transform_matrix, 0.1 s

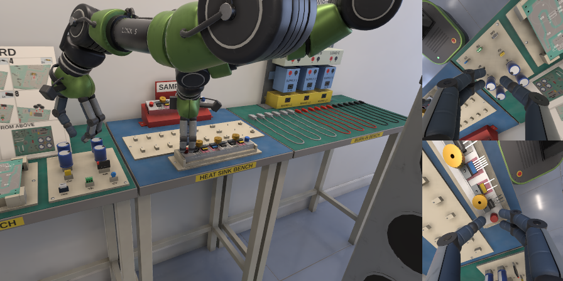R 418 139 51, 0 0 -100, -93 36 0, 22, tips 0 -20 145, 12 19 146, -12 19 146. L 446 392 113, 0 0 -100, 71 70 0, 24, tips 0 21 145, 12 -20 146, -12 -20 146. Base. Camera -190 427 392, 77 -46 -43, -48 -87 7
right matrix: -0.358 -0.934 0.001 0.418 -0.934 0.358 0.000 0.139 0.000 -0.001 -1.000 0.051; gripper: 0.022; thumb: 0.000 -0.020 0.145; index: 0.012 0.019 0.146; middle: -0.012 0.019 0.146
left matrix: -0.705 0.709 0.003 0.446 0.709 0.705 -0.002 0.392 -0.003 0.001 -1.000 0.113; gripper: 0.024; thumb: 0.000 0.021 0.145; index: 0.012 -0.020 0.146; middle: -0.012 -0.020 0.146
base: 0.000 0.000 0.000

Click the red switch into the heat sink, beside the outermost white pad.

right matrix: -0.358 -0.934 0.000 0.418 -0.934 0.358 -0.001 0.139 0.001 0.000 -1.000 0.064; thumb: 0.000 -0.021 0.145; middle: -0.012 0.020 0.146
left matrix: -0.705 0.709 0.003 0.446 0.709 0.705 -0.001 0.392 -0.002 0.001 -1.000 0.113; thumb: 0.000 0.022 0.145; index: 0.012 -0.019 0.146; middle: -0.012 -0.019 0.146
